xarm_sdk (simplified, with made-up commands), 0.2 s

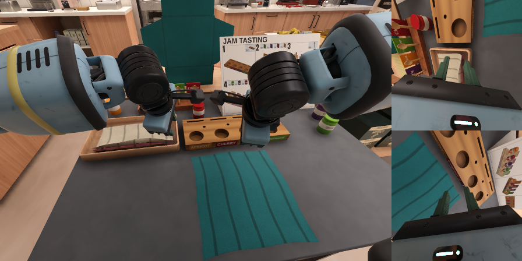R 505 -225 116, 43 -18 -88, 80 -37 47, 34. L 590 -39 115, 42 -19 -89, -81 36 -46, 34. Base. Head -14 42. Camera 231 -21 410, 72 -18 -67, -24 -97 0
right.set_servo_cartesian([504.9, -224.6, 116.3, 152.0, -1.1, 65.7])
right.set_gripper_position(266)
left.set_servo_cartesian([589.6, -39.2, 114.5, -152.4, 0.2, -114.1])
left.set_gripper_position(266)
base.move(0.0, 0.0, 0.0)
head.move(-14.1, 42.0)

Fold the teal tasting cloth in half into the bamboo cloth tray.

right.set_servo_cartesian([505.7, -223.9, 116.0, 152.0, -1.0, 65.6])
left.set_servo_cartesian([590.5, -38.4, 114.1, -152.3, 0.1, -114.2])
base.move(-2.2, -2.5, -1.3)
head.move(-14.0, 42.0)
